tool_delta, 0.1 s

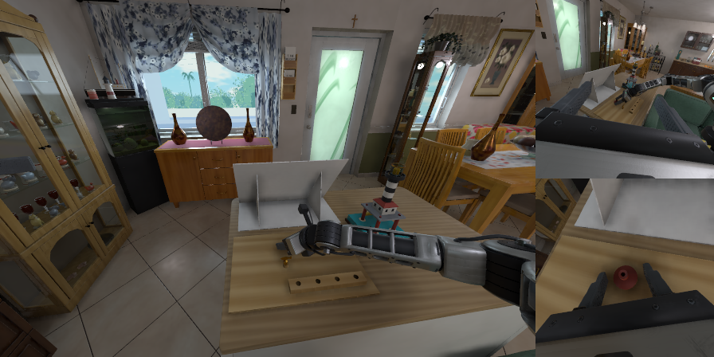R 69 465 447, -38 71 59, 84 0 54, 63. L -308 97 178, 82 7 57, 56 5 -82, 110. Base. Camera 496, 0 45 89, 100 0 0

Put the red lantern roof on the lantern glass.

R500500500500500500468 B500500500
